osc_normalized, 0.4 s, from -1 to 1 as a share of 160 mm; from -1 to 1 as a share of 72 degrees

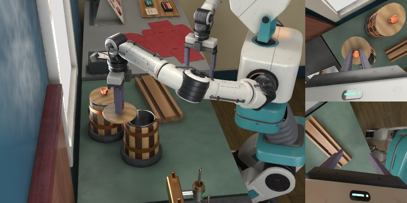R 329 -61 201, -1 0 -100, -99 16 1, 105. L 523 369 251, 1 1 -100, 19 -98 0, 27. Base. Camera 9 1475 1130, 27 -77 -57, -94 -33 0

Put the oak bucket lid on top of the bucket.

[0.000, 0.000, 0.000, 0.000, 0.000, 0.000, -0.63, -0.356, -0.298, 0.007, 0.000, 0.000, 0.000, 0.74, 0.000, 0.000, 0.000]
